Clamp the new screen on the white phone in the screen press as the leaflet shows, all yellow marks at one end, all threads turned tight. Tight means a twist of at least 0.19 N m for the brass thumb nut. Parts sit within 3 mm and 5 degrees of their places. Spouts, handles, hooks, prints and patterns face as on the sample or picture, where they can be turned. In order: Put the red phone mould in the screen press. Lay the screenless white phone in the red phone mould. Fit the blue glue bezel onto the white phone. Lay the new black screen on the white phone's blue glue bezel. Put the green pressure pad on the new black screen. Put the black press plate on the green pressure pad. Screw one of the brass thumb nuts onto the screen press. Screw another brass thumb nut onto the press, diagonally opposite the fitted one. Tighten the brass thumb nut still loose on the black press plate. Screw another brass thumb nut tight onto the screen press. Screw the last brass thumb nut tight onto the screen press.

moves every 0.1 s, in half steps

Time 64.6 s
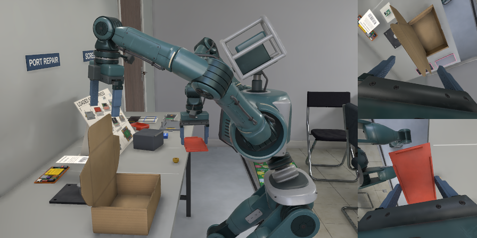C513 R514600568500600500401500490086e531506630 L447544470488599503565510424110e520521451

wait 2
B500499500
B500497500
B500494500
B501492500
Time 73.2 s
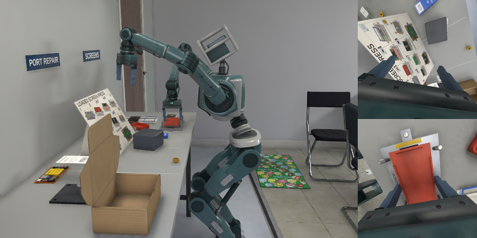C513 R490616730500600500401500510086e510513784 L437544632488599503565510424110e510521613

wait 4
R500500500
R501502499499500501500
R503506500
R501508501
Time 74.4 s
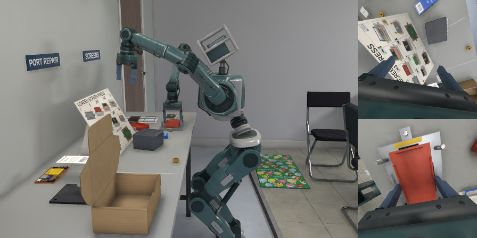C513 R490619730500600500401500510086e509513783 L437544632488599503565510424110e510521613

R500508500
R500506500
hold
R500498500
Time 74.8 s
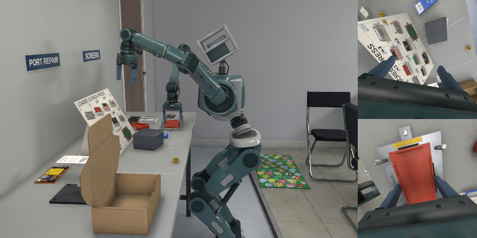C513 R490620730500600499401500510086e509514783 L437544632488599503565510424110e510521613

hold
hold
hold
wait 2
R500500500500500500510
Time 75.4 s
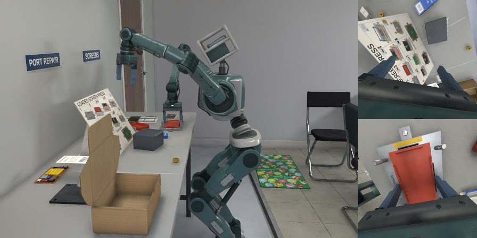C513 R490620730500600500401500510086e509514783 L437544632488599503565510424110e510521613

R500500500500500500508
hold
hold
hold
hold
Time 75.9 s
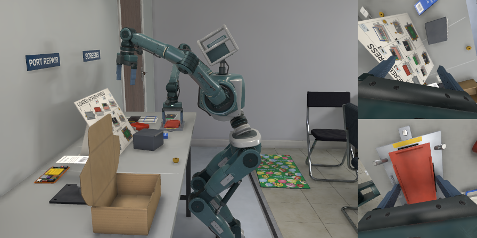C513 R490620730500600500401500510094e509514783 L437544632488599503565510424110e510521613

R500488500
R500472500500500500493
R500448503
R499430513
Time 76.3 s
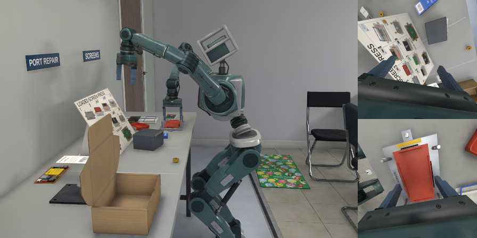C513 R490612731499600499401500510087e511512786 L437544632488599503565510424110e510521613

R498434542
R495450574500502500500
R494474598
R494490606501502499500e534540611
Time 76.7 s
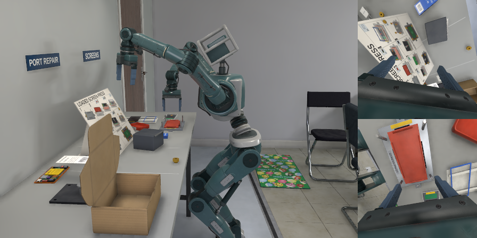C513 R489603747499600499401500511087e521511803 L437544632488599503565510424110e510521613

R493498610503502500500e529570625
R492500612e536586624
R493500610501502501500e545594611
R493502610501504499500e554588594
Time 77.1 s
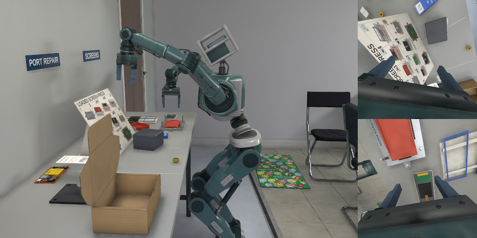C513 R488602771499600499401500513087e528528828 L437544632488599503565510424110e510521613

R493514605501504499500e552586576
R493526591e545572555
R495542559e524554532
R498550528501502501500e506542517
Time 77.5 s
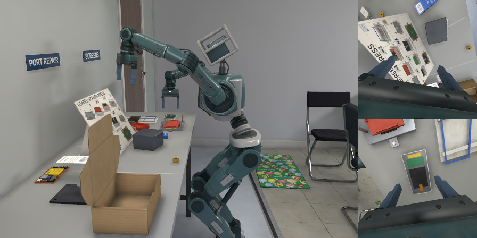C513 R487609787500600500401500514087e538543841 L437544632488599503565510424110e510521613

R497542509e496530507
R499526501
R500512500
hold
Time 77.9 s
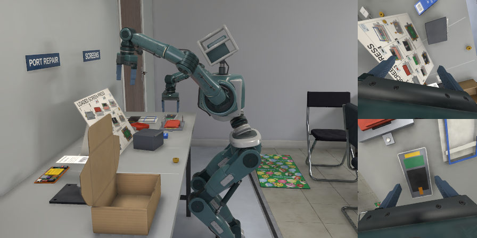C513 R487614788500600500401500515087e537548842 L437544632488599503565510424110e510521613

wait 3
R499510499
R497522497
R499534499
R499538499499502499500
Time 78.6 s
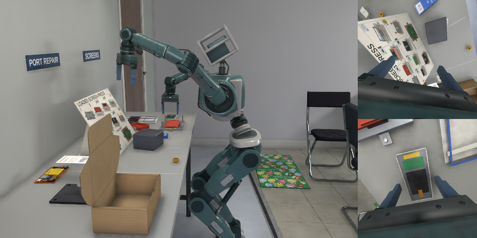C513 R486617787500600500401500515087e536549842 L437544632488599503565510424110e510521613

R499532499
R499520499
R500508500
hold
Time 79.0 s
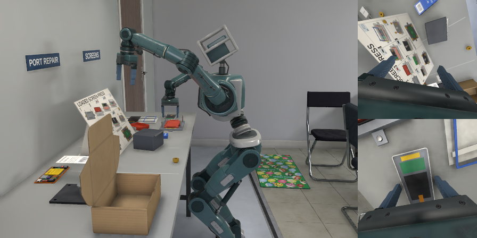C513 R486623787500600500401500516087e535550842 L437544632488599503565510424110e510521613

hold
R500500500500500500484
hold
hold
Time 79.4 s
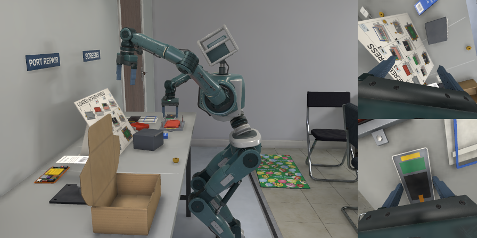C513 R486623787500600500401500516074e535550842 L437544632488599503565510424110e510521613

hold
hold
hold
R500500500500500500496
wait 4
R500486500
R500468500
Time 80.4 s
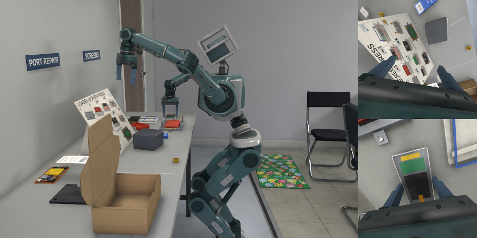C513 R486621787500600500401500516074e535550842 L437544632488599503565510424110e510521613

R500440500
R501416493
R502412472501498501500
R505424443503496500500
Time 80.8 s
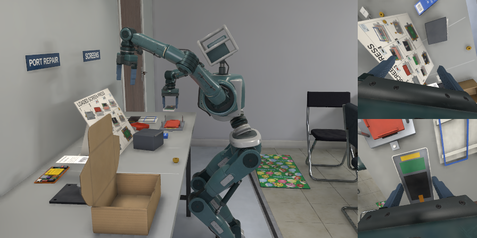C513 R487605783499600500401499515074e536545841 L437544632488599503565510424110e510521613

R506454414
R507480392499498499500e430448440
R507498381499498499500e423450427
R508500380500496500500e423456419
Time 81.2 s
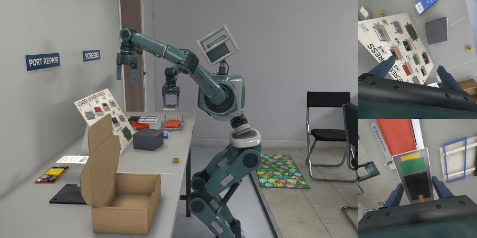C513 R488600760500600501401500513074e523535829 L437544632488599503565510424110e510521613

R508502380e425462410
R507504381497498500500e434468405
R507516390497498500500
R506532402
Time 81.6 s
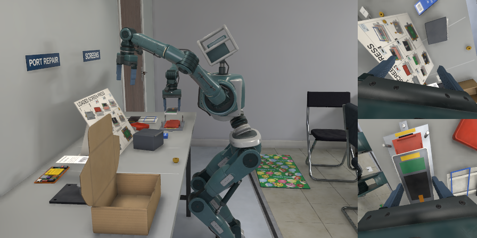C513 R490602736500600501401500511074e508528809 L437544632488599503565510424110e510521613

R503550436
R501558470
R498548493
R500532500
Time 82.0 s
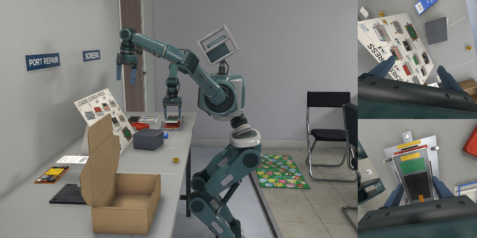C513 R490613730500600500401500511074e501531799 L437544632488599503565510424110e510521613

R500516500
hold
hold
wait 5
R500504503
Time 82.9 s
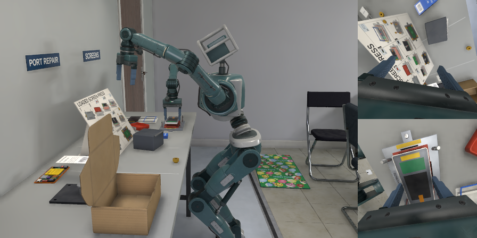C513 R490614730500600500401500511074e500532799 L437544632488599503565510424110e510521613

R500506503
R500508500
R500510500500498500500
R500510500
